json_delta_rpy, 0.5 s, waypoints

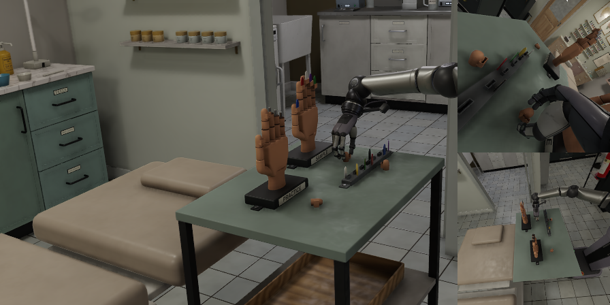R 553 -328 883, -1 0 -100, 16 99 0, 35, tips 13 15 104, 20 63 105, 5 63 105, -8 34 55. Base. Camera -180 1204 1468, 57 -76 -31, -81 -58 -8

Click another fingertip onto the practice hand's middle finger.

{"arm": {"position": {"x": 0.4, "y": -1.0, "z": -2.3}, "rotation": {"roll": -0.1, "pitch": 0.0, "yaw": 0.0}, "grip": 0.32, "thumb": {"thumb_x": 0.0, "thumb_y": 5.0, "thumb_z": 0.0}, "index": {"index_x": 0.0, "index_y": -4.0, "index_z": 0.0}, "middle": {"middle_x": 1.0, "middle_y": -5.0, "middle_z": 0.0}, "ring": {"ring_x": 0.0, "ring_y": 0.1, "ring_z": -0.2}}, "base": {"forward": -0.1, "left": 0.0, "turn_left": 0.0}}
